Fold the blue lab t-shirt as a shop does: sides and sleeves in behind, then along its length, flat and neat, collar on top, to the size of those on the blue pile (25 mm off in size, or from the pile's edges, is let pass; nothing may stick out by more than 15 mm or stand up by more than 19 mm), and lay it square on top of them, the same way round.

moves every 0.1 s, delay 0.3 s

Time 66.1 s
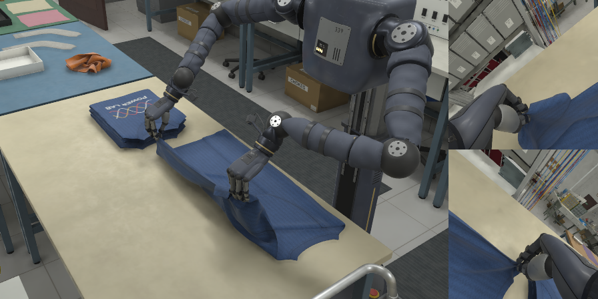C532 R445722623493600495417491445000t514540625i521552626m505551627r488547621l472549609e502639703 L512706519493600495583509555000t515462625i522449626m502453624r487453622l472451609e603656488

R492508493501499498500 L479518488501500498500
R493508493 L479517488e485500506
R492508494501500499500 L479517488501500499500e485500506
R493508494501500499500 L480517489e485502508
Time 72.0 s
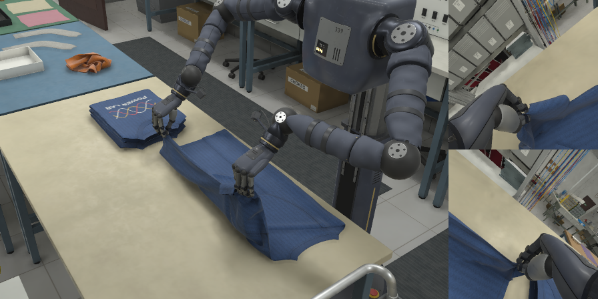C532 R451721627491599494417490445000t513541625i521552626m505551627r488547621l472549609e505637707 L516706524492599494583510555000t515462625i522449626m502453624r487453622l472451609e604658489

R515514510499500502500 L515514510
R515515510499500501500 L514514510
R514514509499500501500e504501503 L514514509
R515514509499500501500 L514513508500500501500
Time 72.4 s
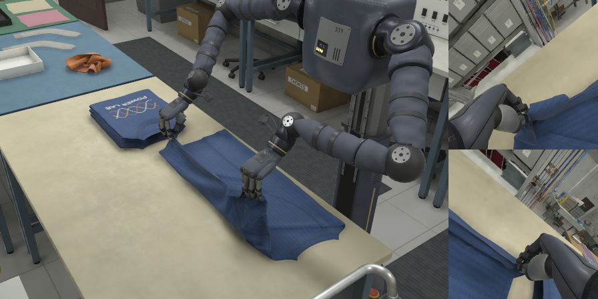C532 R457727630489599493418487445000t513541625i521552626m505551627r488547621l472549609e508637709 L521711527490599494583512555000t515462625i522449626m502453624r487453622l472451609e608661490

R514514509499500501500 L513513508
R514514509499500501500 L514514508
R511511508 L514514509
R508508506500500501500 L515514510499500501500
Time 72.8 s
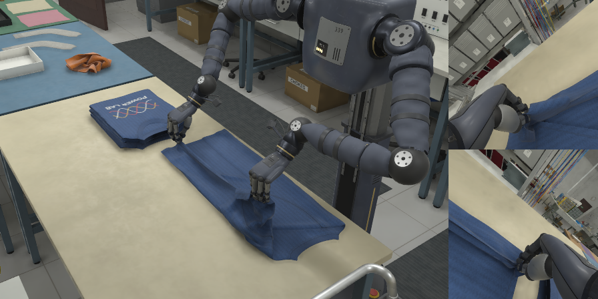C532 R463733634487599491418485445000t513541625i521552626m505551627r488547621l472549609e510638711 L527717531489599493582513555000t515462625i522449626m502453624r487453622l472451609e611664491

R504504503 L515514510e506506504
R503503502 L515515510
L514514509
R501502501 L514514510
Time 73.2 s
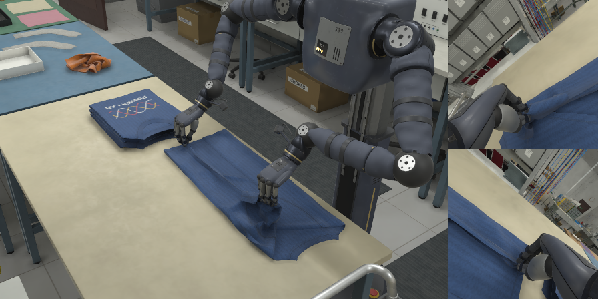C532 R468738638486599490418483445000t513541625i521552626m505551627r488547621l472549609e512640712 L534723535488599493582514555000t515462625i522449626m502453624r487453622l472451609e616667493

R501501501 L515514510
R502501501 L515514510
R501501501 L515513510
R501501501 L513512509
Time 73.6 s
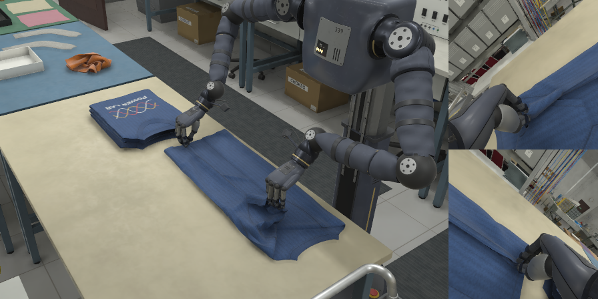C532 R469739638486599490418483445000t513541624i521552626m505551627r488547621l472549609e513640712 L540729539488599492582514555000t515462625i522449626m502453624r487453622l472451609e618670495

L511510507
L508507505
L505505504
L503503502
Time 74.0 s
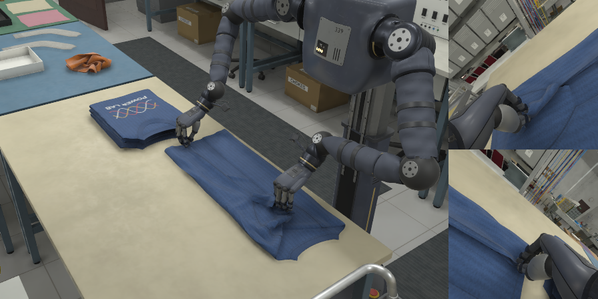C532 R469739638486599490418483445000t513541624i521552626m505551627r488547621l472549609e513641713 L546735543488599492582514555000t515462625i522449626m502453624r487453622l472451609e622673498

hold
hold
hold
L498495498e496496496
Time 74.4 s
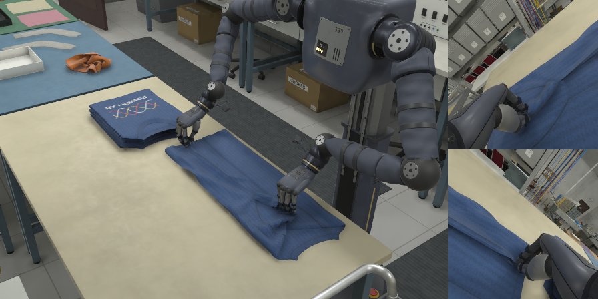C532 R469739639486599490418483445000t513541624i521552626m505551627r488547621l472549609e513641713 L548737545488599492582514555000t515462625i522449626m502453624r487453622l472451609e623674500

L496489496
L493482493
L491478491
L490476491499501501500
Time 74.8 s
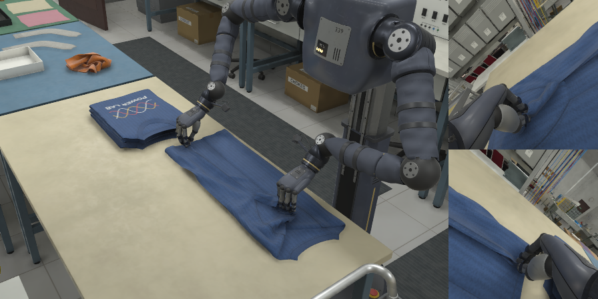C532 R469739639486599490418483445000t513541624i521552626m505551627r488547621l472549609e513640713 L548736544488599492582514555000t515462625i522449626m502453624r487453622l472451609e623674499

L490476491
L490476491499500501500e493490492
L490477491e492490492
L492481493
